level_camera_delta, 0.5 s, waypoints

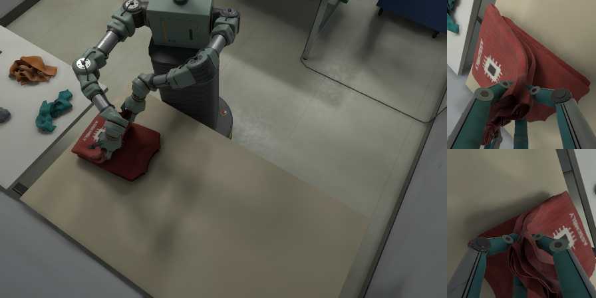R -496 1331 642, -41 91 -7, -16 0 99, 6, tips 0 -12 144, 9 8 145, -10 2 143. L -417 1332 822, -44 89 -15, 66 43 62, 6, tips 0 10 144, 14 -4 146, -7 -5 144. Base. Camera 1506, 2 90 44, 100 -2 0

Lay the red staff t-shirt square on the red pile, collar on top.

R536547484506500509494t500510495i485489489m516494490 L535547484507502508494t500490494i480508488m513509491 B500500500
